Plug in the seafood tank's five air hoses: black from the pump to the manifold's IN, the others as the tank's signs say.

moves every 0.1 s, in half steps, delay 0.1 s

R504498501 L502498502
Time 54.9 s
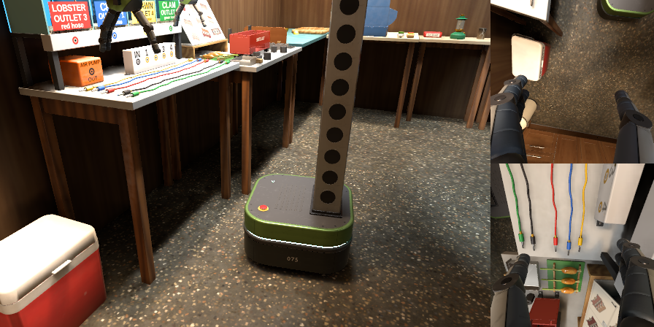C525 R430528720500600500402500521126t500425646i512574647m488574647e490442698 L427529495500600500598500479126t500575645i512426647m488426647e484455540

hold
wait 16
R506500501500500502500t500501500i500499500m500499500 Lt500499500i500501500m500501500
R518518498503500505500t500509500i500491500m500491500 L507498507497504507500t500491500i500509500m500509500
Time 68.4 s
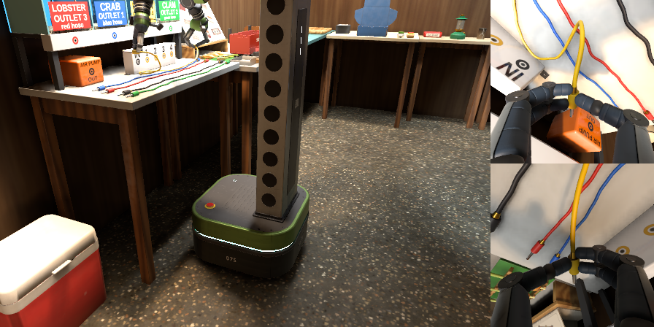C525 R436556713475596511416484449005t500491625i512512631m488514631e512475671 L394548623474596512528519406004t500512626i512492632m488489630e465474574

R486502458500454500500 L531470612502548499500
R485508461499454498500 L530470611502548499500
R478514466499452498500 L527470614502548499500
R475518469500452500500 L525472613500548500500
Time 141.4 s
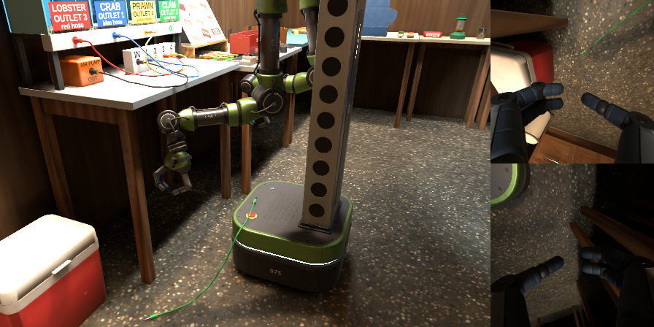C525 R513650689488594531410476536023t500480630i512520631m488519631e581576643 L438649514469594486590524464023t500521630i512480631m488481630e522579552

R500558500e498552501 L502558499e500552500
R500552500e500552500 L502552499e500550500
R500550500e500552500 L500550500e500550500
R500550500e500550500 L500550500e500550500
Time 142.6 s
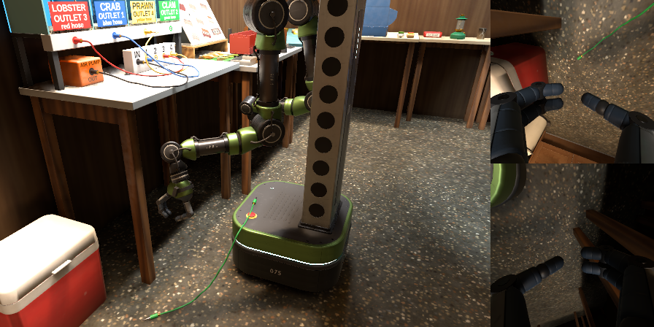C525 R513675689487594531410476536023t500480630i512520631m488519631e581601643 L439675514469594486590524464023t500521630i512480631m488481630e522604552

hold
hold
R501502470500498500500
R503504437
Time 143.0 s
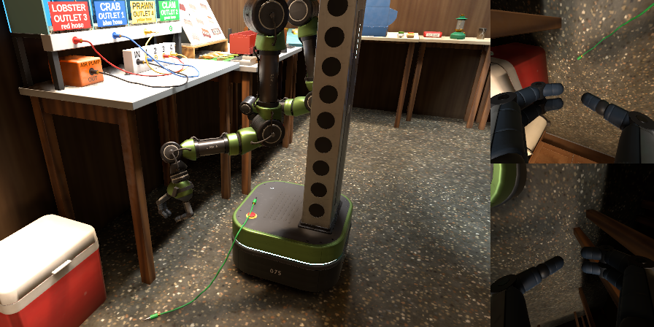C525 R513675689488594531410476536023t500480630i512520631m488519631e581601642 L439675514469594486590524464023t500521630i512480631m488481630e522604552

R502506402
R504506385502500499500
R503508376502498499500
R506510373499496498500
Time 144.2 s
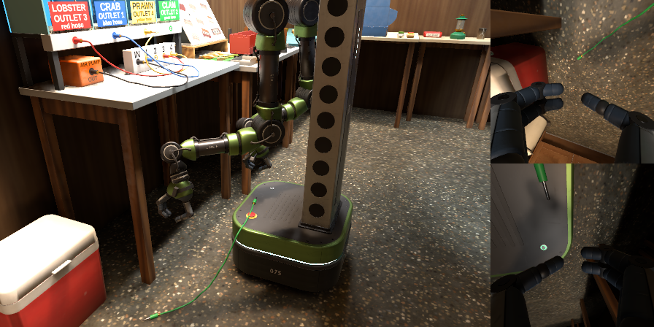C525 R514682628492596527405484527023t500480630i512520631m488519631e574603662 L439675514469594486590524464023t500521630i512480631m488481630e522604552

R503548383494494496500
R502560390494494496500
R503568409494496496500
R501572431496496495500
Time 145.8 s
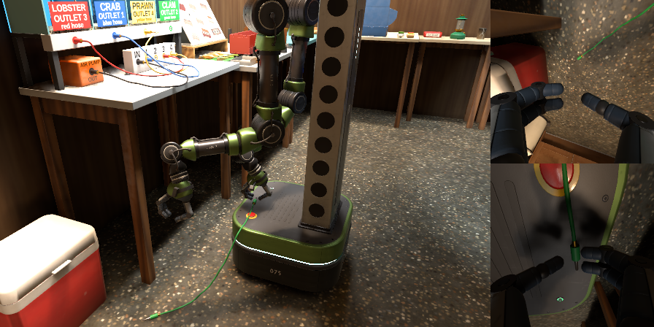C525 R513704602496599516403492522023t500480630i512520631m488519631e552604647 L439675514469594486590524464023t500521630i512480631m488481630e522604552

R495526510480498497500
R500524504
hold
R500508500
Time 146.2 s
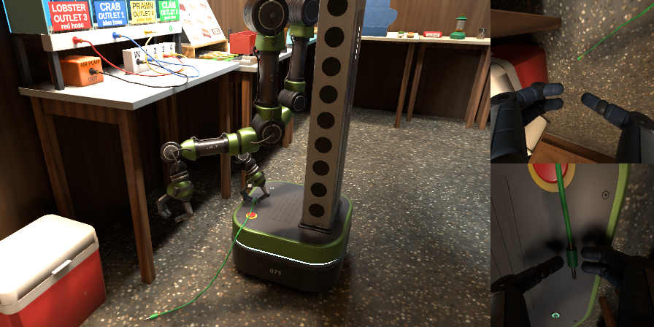C525 R512709604498600502402498522023t500480630i512520631m488519631e553604649 L439675514469594486590524464023t500521630i512480631m488481630e522604552

hold
hold
hold
Rt500505500i500496500m500496500
Rt500506500i500495500m500495500
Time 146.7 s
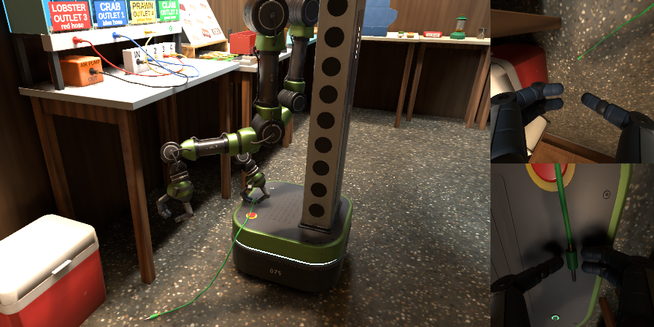C525 R512710604498600502402498522023t500480630i512520631m488519631e552604648 L439675514469594486590524464023t500521630i512480631m488481630e522604552

Ri500495500m500495500
Rt500506500i500495500m500495500
Rt500506500i500495500m500495500
Rt500501500i500495500m500495500
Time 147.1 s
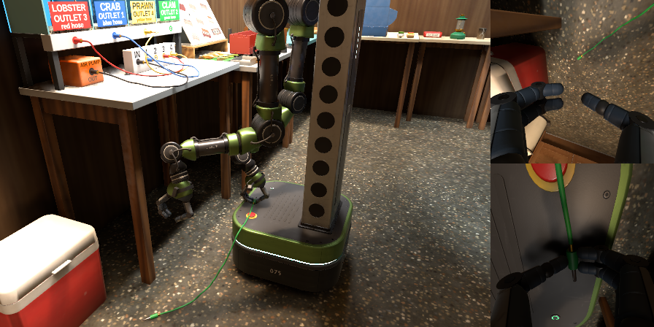C525 R512710604498600502402498522010t500487630i512514631m488514631e552604648 L439675514469594486590524464023t500521630i512480631m488481630e522604552

Rt500502498i500499499m500499499
Rt500504497i500498498m500497498
Rm500498498
Rt500505497i500497498m500497498
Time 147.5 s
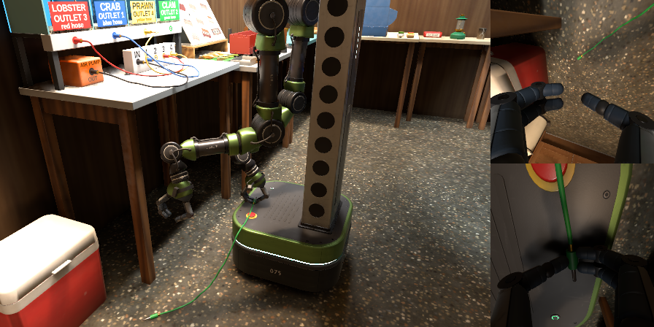C525 R512710604498600502402498522009t500487630i512513631m488513631e552604648 L439675514469594486590524464023t500521630i512480631m488481630e522604552

Rt500504498
hold
hold
R500492500
R500482500 L500498500
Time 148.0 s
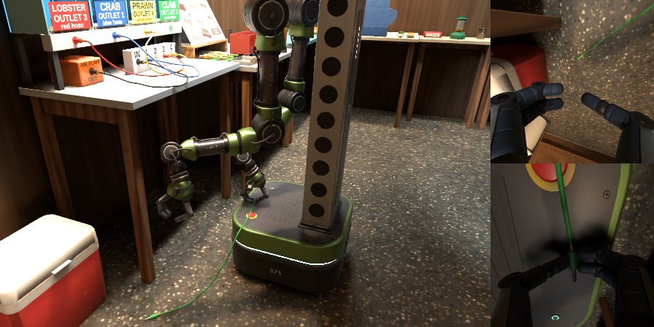C525 R512710604498600502402498522009t500488629i512514631m488513631e552604648 L438675514469594486590524464023t500521630i512480631m488481630e522604552

R499470503 L496502495500506500500
R495462504 L489508489499514498500
R485452510t500502499i500498500m500498500 L481514484499522496500
R470446516t500501501i500499501m500498501 L474518478496528495500
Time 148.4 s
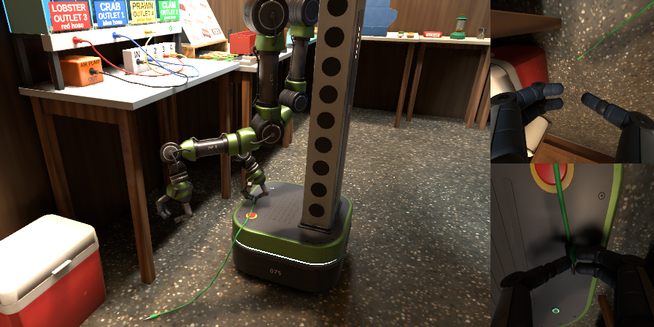C525 R512706604498600502402498522003t500491628i512511629m488511629e554604650 L438676513469594487589524461023t500521630i512480631m488481630e521604551

R449444529t500503502i500497502m500497502 L466524473496534495500
R431446538i500497501m500496501 L464530469495540493500
R417452546t500503501i500496501m500495501 L459532467495544493500
R423464543t500501500i500499500m500499500 L465528471495540493500
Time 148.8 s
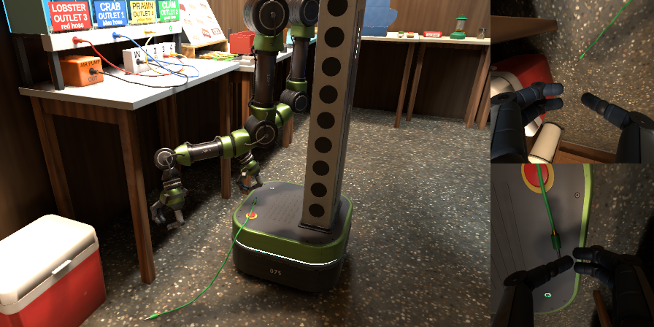C525 R504696608498600502402498522000t500493629i512509631m488508631e555604651 L432680509470595492580520444023t500521630i512480631m488481630e515605550

R451480528t500503498i500498499m500498499 L478516483497526497500
Rt500505497i500496498m500497498 L493506492
Rt500506496m500496497
Ri500496498m500496498
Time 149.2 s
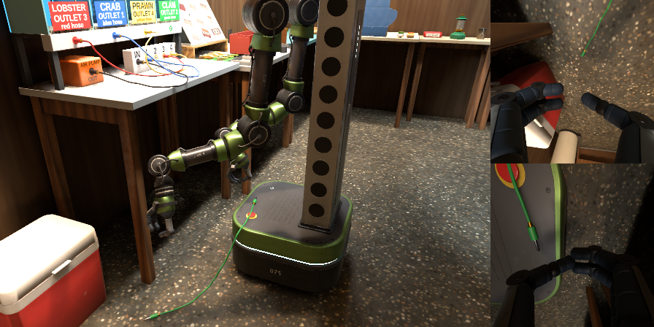C525 R494692614499600502402498522000t500496629i512506630m488506630e551604650 L427684505472596495569517430023t500521630i512480631m488481630e510604548

Rt500500501i500499500m500499500 L500498500500500500500
Rt500500501
hold
Rt500500499
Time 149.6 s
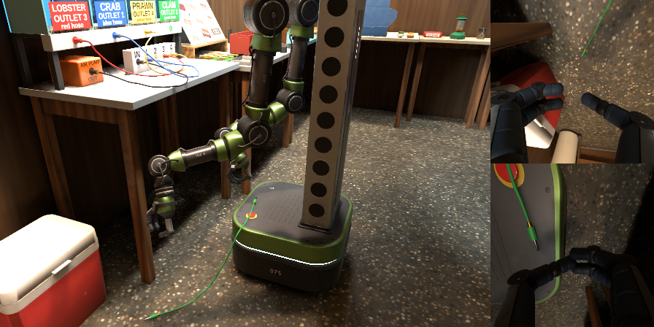C525 R494692614498600502402498522000t500496629i512505630m488505631e551604649 L427684505472596495569517430023t500521630i512480631m488481630e509604548

Rt500500499
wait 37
R501490523503502501500 L524504516507498495500
R502480549505504502500t500499500i500501500m500501500 L549510532515496488500
R503470574509506505500t500492501i500507500m500507500 L575518548522494480500
R504466587509508507500t500486501i500513500m500513500 L586522554525492477500
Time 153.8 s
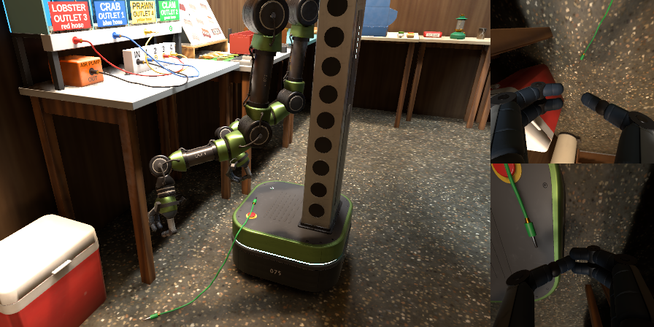C525 R494690617498600503403497523000t500495629i512505630m488505631e553604650 L431685508474597498571517431023t500521630i512480631m488481630e511604548

R502466594511510511500t500486500i500513500m500513500 L590528559529492476500
R503468595512512515500 L593532560531492475500
R504470597513512516500t500496500 L591534561531492475500
R504472597515510516500 L593536560531492475500
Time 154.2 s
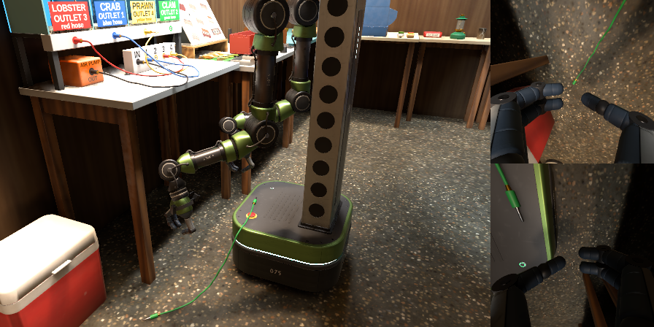C525 R494684633493599509405490528020t500481629i512518630m488518631e562604654 L446690518488598513576518438023t500521630i512480631m488481630e516605550

R505474599514510514500 L590540559529490476500
R505476599515508511500 L589544557529490476500
R503480600514508509500 L589548557530492473500
R502482598514508508500 L587548556531492475500
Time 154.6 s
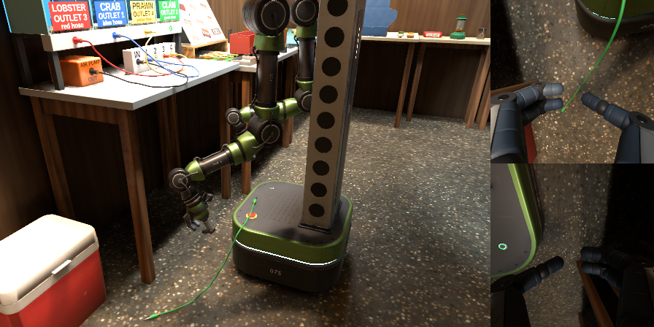C525 R495680651485597517408480533023t500480630i512519630m488519631e571604654 L463697529502595531582516445023t500521630i512480631m488481630e519605551

R502486592513508506500 L581546552527492476500
R500488582512506504500 L570542546524494480500
R500492565510506503500 L554534534518496484500
R499494548507504502500 L540526525513496489500
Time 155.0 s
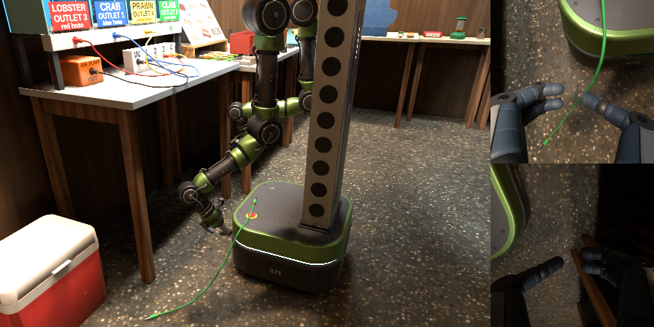C525 R495677667483595525410474535023t500480630i512520630m488519631e573603651 L478705538514587547587512452023t500521630i512480631m488481630e518605551

R499496526 L523514515508498493500
hold
R501498502
hold
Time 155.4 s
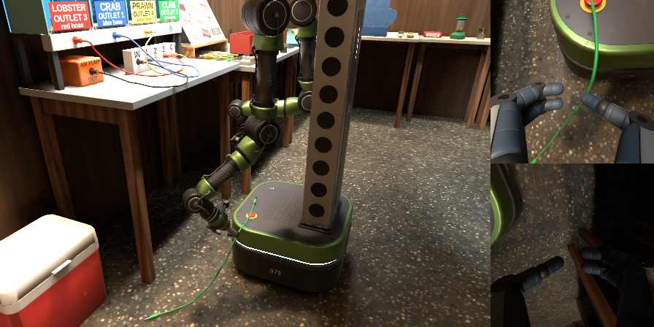C525 R495676674482594528411473536023t500480630i512520630m488519631e573603650 L483709542518583552588511454023t500521630i512480631m488481630e517605550

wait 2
L517494504496500501500
L533490508491502504500
L552488516487502505500
L557490520485504506500
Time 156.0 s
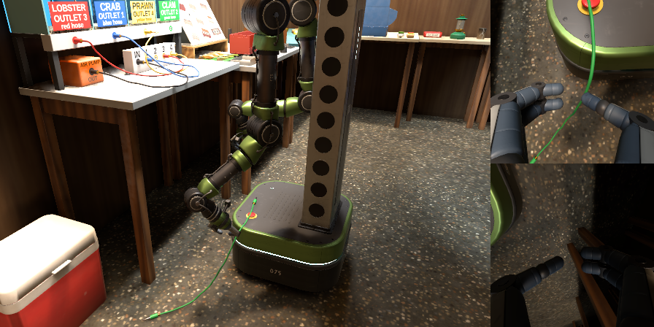C525 R495676674483594528411473536023t500480630i512520630m488519631e573603650 L485708542517585550588510453023t500521630i512480631m488481630e520604552

L549498521487502505500
L536506516489502504500
L519508510
hold
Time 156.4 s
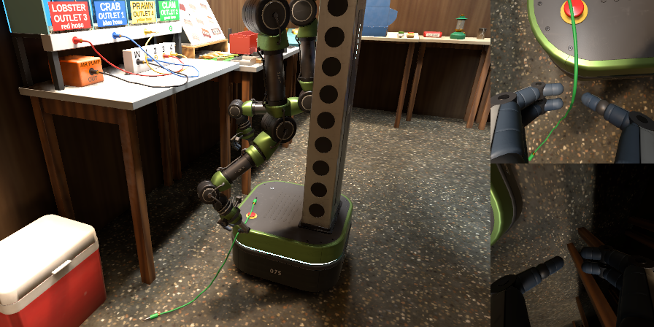C525 R495676674482594528411473536023t500480630i512520630m488519631e573603650 L494707545515589543587509451023t500521630i512480631m488481630e532603557

hold
hold
L496510495509504494500
L492520490518508491500
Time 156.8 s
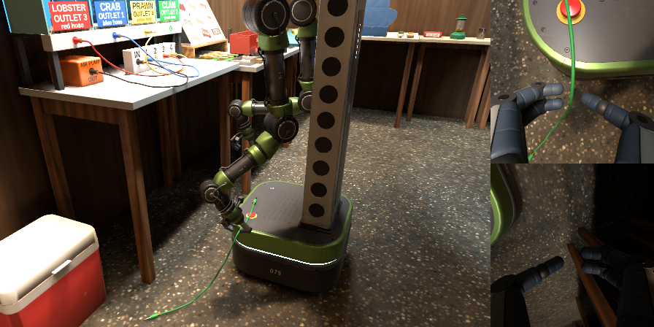C525 R495676674482594528411473536023t500480630i512520630m488519631e573603650 L495708546515590542587509451023t500521630i512480631m488481630e533603557

L493528492523508487500
L497530497523508487500
L502528506519506488500
L504524509514506492500
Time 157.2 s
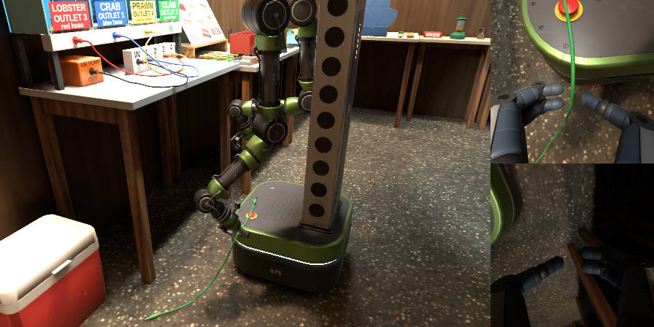C525 R495676674482594528411473536023t500480630i512520630m488519631e573603650 L494712545523583551585509448023t500521630i512480631m488481630e522604553

L504516511
L503508507
hold
hold
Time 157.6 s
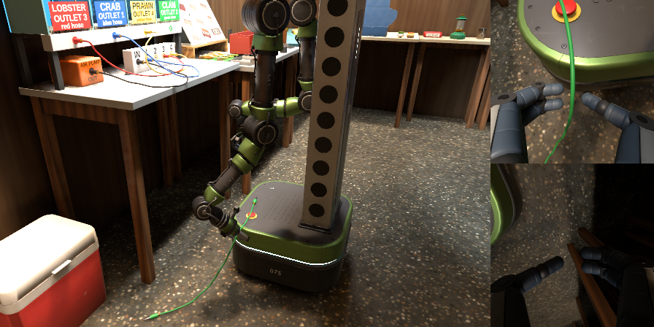C525 R495676674482594528411473536023t500480630i512520630m488519631e573603650 L495716547527579556584509446023t500521630i512480631m488481630e515605549

L500500500
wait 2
Lt500495500i500505500m500505500
hold
Lt500495500i500505500m500505500
Lt500495500i500505500m500505500
